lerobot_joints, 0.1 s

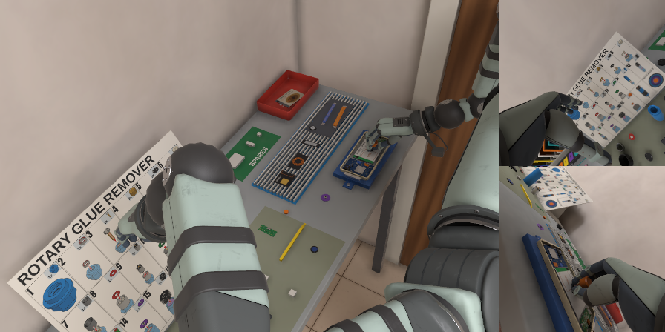R joints 97 76 -1 112 -58 3 -116, 361 -342 32, 45 13 -88, 79 39 46, 0, tips 13 39 102, 21 51 106, 4 45 103, -8 36 47. L joints 147 62 56 120 72 0 -34, 465 295 330, 0 0 -100, -100 0 0, 81, tips 13 10 103, 18 -89 104, 3 -89 105, -11 -90 102. Torso joints 826. Base. Camera 90 513 879, 45 -54 -71, -83 -54 -11
{"right_j1.pos": 97.5, "right_j2.pos": 76.3, "right_j3.pos": -1.3, "right_j4.pos": 112.3, "right_j5.pos": -57.7, "right_j6.pos": 3.3, "right_j7.pos": -115.6, "right_grip.pos": 0, "right_thumb_x.pos": 12.8, "right_thumb_y.pos": 38.5, "right_thumb_z.pos": 102.4, "right_index_x.pos": 20.6, "right_index_y.pos": 51.1, "right_index_z.pos": 106.3, "right_middle_x.pos": 4.4, "right_middle_y.pos": 44.7, "right_middle_z.pos": 103.1, "right_ring_x.pos": -8.3, "right_ring_y.pos": 36.0, "right_ring_z.pos": 46.9, "left_j1.pos": 147.0, "left_j2.pos": 62.0, "left_j3.pos": 56.2, "left_j4.pos": 120.3, "left_j5.pos": 71.7, "left_j6.pos": -0.1, "left_j7.pos": -34.4, "left_grip.pos": 100, "left_thumb_x.pos": 12.6, "left_thumb_y.pos": 10.3, "left_thumb_z.pos": 103.3, "left_index_x.pos": 17.7, "left_index_y.pos": -89.0, "left_index_z.pos": 104.3, "left_middle_x.pos": 3.4, "left_middle_y.pos": -89.5, "left_middle_z.pos": 105.3, "left_ring_x.pos": -10.6, "left_ring_y.pos": -90.1, "left_ring_z.pos": 102.1, "t1.pos": 825.9, "forward.pos": 0.0, "left.pos": 0.0, "turn_left.pos": 0.0}

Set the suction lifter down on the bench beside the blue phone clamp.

{"right_j1.pos": 99.0, "right_j2.pos": 77.5, "right_j3.pos": -1.4, "right_j4.pos": 112.6, "right_j5.pos": -54.7, "right_j6.pos": 3.5, "right_j7.pos": -116.0, "right_grip.pos": 1, "right_thumb_x.pos": 14.4, "right_thumb_y.pos": 46.3, "right_thumb_z.pos": 99.3, "right_index_x.pos": 18.2, "right_index_y.pos": 39.8, "right_index_z.pos": 102.5, "right_middle_x.pos": 4.4, "right_middle_y.pos": 39.3, "right_middle_z.pos": 102.0, "right_ring_x.pos": -8.2, "right_ring_y.pos": 35.6, "right_ring_z.pos": 47.2, "left_j1.pos": 147.0, "left_j2.pos": 61.6, "left_j3.pos": 56.3, "left_j4.pos": 120.1, "left_j5.pos": 71.7, "left_j6.pos": -0.3, "left_j7.pos": -34.3, "left_grip.pos": 100, "left_thumb_x.pos": 12.6, "left_thumb_y.pos": 10.3, "left_thumb_z.pos": 103.3, "left_index_x.pos": 17.8, "left_index_y.pos": -89.0, "left_index_z.pos": 104.3, "left_middle_x.pos": 3.4, "left_middle_y.pos": -89.5, "left_middle_z.pos": 105.3, "left_ring_x.pos": -10.6, "left_ring_y.pos": -90.1, "left_ring_z.pos": 102.1, "t1.pos": 825.1, "forward.pos": 0.1, "left.pos": 0.0, "turn_left.pos": 0.0}
